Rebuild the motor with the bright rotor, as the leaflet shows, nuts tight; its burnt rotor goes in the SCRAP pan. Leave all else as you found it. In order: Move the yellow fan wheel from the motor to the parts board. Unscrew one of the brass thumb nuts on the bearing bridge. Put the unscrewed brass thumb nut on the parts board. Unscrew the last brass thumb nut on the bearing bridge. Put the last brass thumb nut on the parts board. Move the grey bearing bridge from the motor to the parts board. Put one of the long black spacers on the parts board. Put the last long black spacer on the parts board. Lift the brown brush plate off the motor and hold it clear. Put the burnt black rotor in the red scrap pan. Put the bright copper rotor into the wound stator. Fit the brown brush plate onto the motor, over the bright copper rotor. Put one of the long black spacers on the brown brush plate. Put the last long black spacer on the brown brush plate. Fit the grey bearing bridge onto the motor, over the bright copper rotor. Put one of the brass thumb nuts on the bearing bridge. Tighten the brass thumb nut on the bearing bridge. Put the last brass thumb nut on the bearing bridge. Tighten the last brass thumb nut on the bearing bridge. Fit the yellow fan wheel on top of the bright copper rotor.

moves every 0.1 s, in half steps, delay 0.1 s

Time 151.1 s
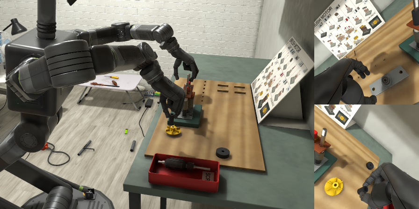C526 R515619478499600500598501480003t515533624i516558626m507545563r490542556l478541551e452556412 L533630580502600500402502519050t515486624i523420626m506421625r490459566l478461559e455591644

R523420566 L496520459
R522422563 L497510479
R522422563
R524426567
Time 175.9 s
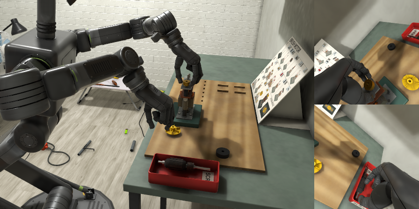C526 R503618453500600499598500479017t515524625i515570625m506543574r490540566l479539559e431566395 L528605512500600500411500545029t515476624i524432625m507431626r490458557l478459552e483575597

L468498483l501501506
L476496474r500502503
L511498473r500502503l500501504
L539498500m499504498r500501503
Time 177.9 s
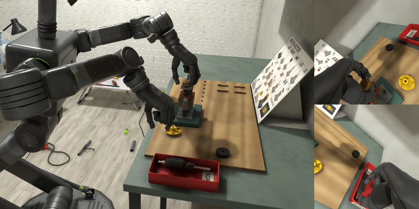C526 R503618452500600500598500479017t515524625i515570625m506543574r490540566l479539559e430566395 L526605507500600501411500545030t515475624i523431626m507430625r490460566l478461559e484575593

L545498548i501500500
L525500570
L490500561i500499500
L461500512t497496499
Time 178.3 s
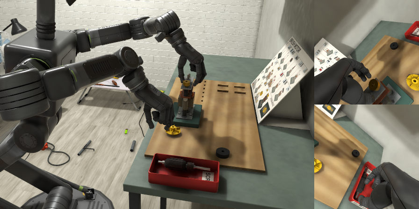C526 R503617453500600499598500479017t515524625i515570625m506543574r490540566l479539559e431566395 L531605516500600500411500545032t516477625i524431625m507431625r490460566l478461559e483576598

L449496454e504482473
L470496431i500501500
L505498443t501500500i500507499
L534498492
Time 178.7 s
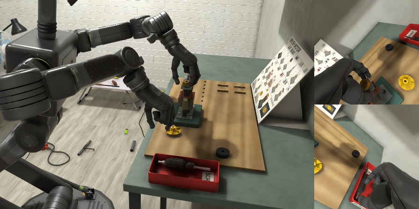C526 R504618453500600499598500479017t515524625i515570625m506543574r490540566l479539559e431566395 L525606508500600500411500545031t514475624i524430626m507429625r490460566l478461559e483574596

L547498549i500501500
L524498572i500499500
L488500560t493496499i500499500
L459500511
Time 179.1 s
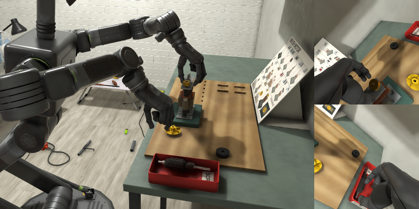C526 R503617453500600499598500479017t515524625i515570625m506543574r490540566l479539559e431566395 L531605516500600500411500545032t517477625i524431625m507431625r490460566l478461559e483576598

L449498454t499499500
L471496432
L505498443i500507499e510490446
L534498489
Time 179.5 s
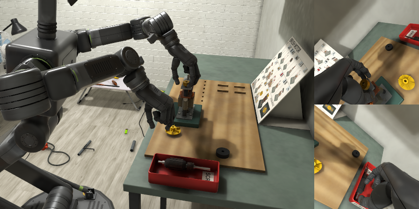C526 R504618453500600499598500479017t515524625i515570625m506543574r490540566l479539559e431566395 L525606508500600500411500545031t515476624i524430625m507429625r490460566l478461559e483576596

L545498548i500501500
L524498572
L489500563
L461500512t497496499
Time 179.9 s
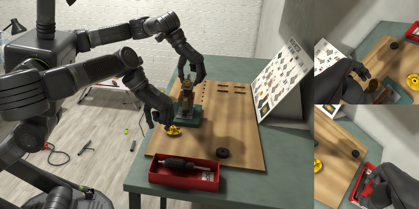C526 R503617453500600499598500479017t515524625i515570625m506543574r490540566l479539559e431566395 L531605516500600500411500545031t516477625i524431625m507431625r490460566l478461559e483576598

L449498454
L471496429e510484446
L505498443
L533496491
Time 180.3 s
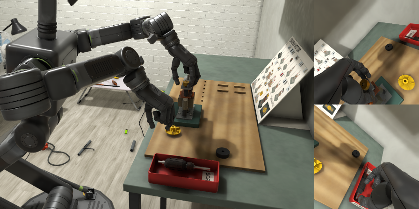C526 R504618453500600499598500479017t515524625i515570625m506543574r490540566l479539559e431566395 L525606508500600500411500545030t515475624i524430625m507429625r490460566l478461559e483575596

L545498548
L535498565
L523500547
hold
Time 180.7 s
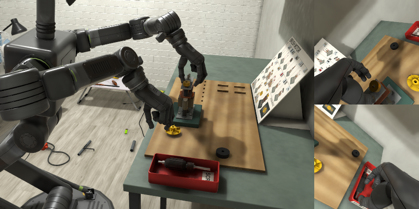C526 R503617453500600499598500479017t515524625i515570625m506543574r490540566l479539559e431566395 L533606515500600500410500545032t516478624i524431625m507431625r490460566l478461559e483576597

hold
L494496498
L483496508
L464496517
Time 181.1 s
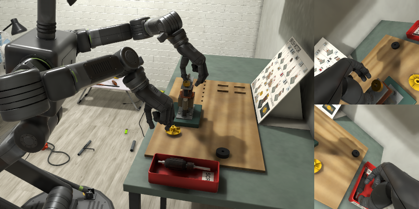C526 R503618452500600500598500479017t515524625i515570625m506543574r490540566l479539559e431566395 L533606515500600501411500545030t515476624i524431625m507431625r490460566l478461559e483576598

L452496499
L451496455e505486472
L471498432i500502500
L505500443i500507499m500501500
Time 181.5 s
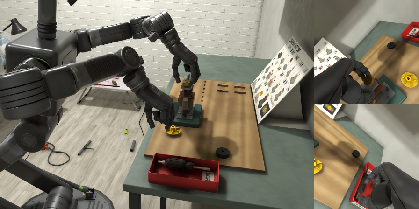C526 R504618453500600499598500479017t515524625i515570625m506543574r490540566l479539559e431566395 L525605511500600500410500544033t515475624i524428626m506426626r490460566l478461559e483575599

L536498490i500502500
L545498548i501500500
L524498572i500499500
L489500563t494498500
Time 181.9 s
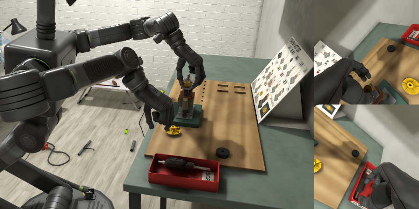C526 R503617452500600500598500479017t515524625i515570625m506543574r490540566l479539559e431566395 L531605513500600501411500545034t518480625i524431625m507431625r490460566l478461559e483576597

L462500513t496495500
L451498455t499499500e504484473
L470496431
L503498442t501500500i500506499
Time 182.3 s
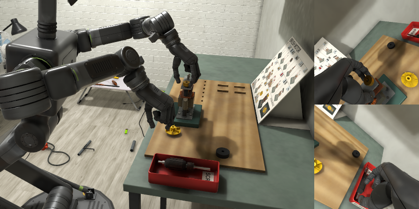C526 R504617453500600499598500479017t515524625i515570625m506543574r490540566l479539559e431566395 L526606512500600500410500544033t514475624i524428626m506427626r490460566l478461559e483576599

L534500489
L547498549
L524498572
L489500563t494498499
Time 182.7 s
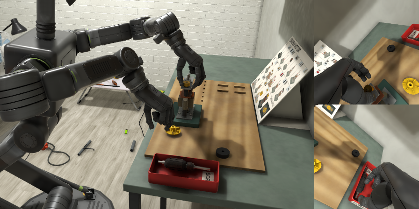C526 R503618452500600500598500479017t515524625i515570625m506543574r490540566l479539559e431566395 L531606513500600501411500545034t519480625i523431625m507430625r490460566l478461559e483576597

L461498512t495495499
L449496454t499499500
L471496429i501501500e510484446
L505498443i501506499
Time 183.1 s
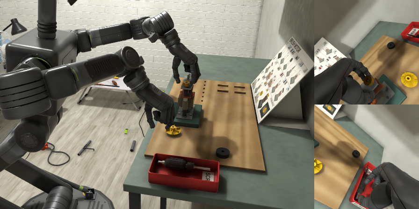C526 R504618453500600499598500479017t515524625i515570625m506543574r490540566l479539559e431566395 L525606511500600500410500544033t515476624i523428626m506426626r490460566l478461559e483576598

L534498492m500504499
L547498549
L525498570
L488500560
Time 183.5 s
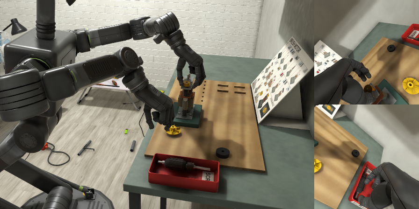C526 R503618452500600500598500479017t515524625i515570625m506543574r490540566l479539559e431566395 L531606511500600500411499545035t521481625i524431625m506431625r490460566l478461559e483576594

L459500511t495494499
L450498456t499498499
L470496431i500502500e509488451
L505498443t501501500i499506500e509490448
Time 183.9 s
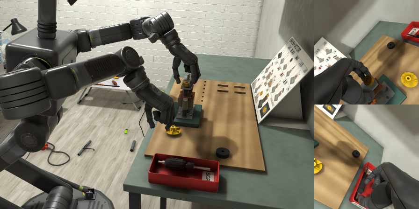C526 R504618453500600499598500479017t515524625i515570625m506543574r490540566l479539559e431566395 L526606511500600500410500544032t514475624i524428625m506427626r490460566l478461559e483576599

L534496489
L545498548
L524500572i500499500
L489500563t494497500i500499500
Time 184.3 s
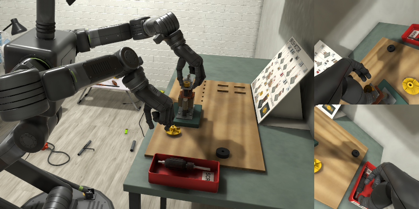C526 R503618452500600500598500479017t515524625i515570625m506543574r490540566l479539559e431566395 L531606511500600500411499545035t521481625i523431626m506431625r490460566l478461559e483576594

L461498512t495495499
L449496454t499498500
L471496429e511486445
L505498443t501500500i501507499e510490446
